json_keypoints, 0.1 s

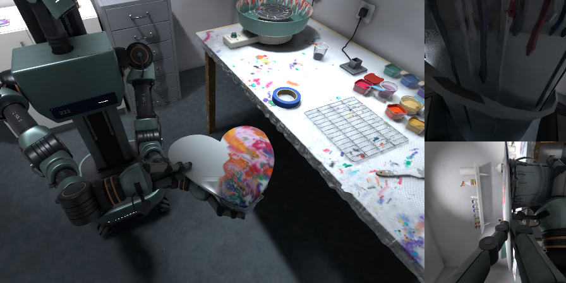R 650 203 194, -1 100 2, 2 2 -100, 0, tips 0 17 146, 12 32 158, -12 32 158. L 726 331 63, 67 74 -6, 74 -67 0, 94, tips 0 55 146, 12 -58 147, -12 -54 147. Camera 1022 98 678, -61 29 -73, 43 90 0
{"right": {"points": [650.7, 83.3, 191.0, 649.9, 203.1, 203.8, 650.3, 203.5, 183.8], "thumb": [0.0, 17.2, 145.6], "index": [11.5, 32.2, 158.0], "middle": [-11.5, 31.9, 157.9]}, "left": {"points": [645.3, 242.7, 70.8, 768.1, 292.7, 63.1, 683.9, 369.5, 63.1], "thumb": [0.0, 54.8, 145.7], "index": [11.5, -58.1, 147.0], "middle": [-11.5, -54.3, 146.6]}}

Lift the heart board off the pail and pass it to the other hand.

{"right": {"points": [649.8, 84.3, 213.0, 656.3, 203.9, 224.9, 656.6, 204.2, 204.9], "thumb": [0.0, 54.1, 114.1], "index": [11.5, -4.3, 151.5], "middle": [-11.5, -5.1, 151.4]}, "left": {"points": [644.9, 244.5, 71.0, 762.2, 299.6, 63.1, 689.1, 366.4, 63.2], "thumb": [0.0, 39.1, 146.3], "index": [11.5, -49.0, 148.4], "middle": [-11.5, -38.8, 147.0]}}
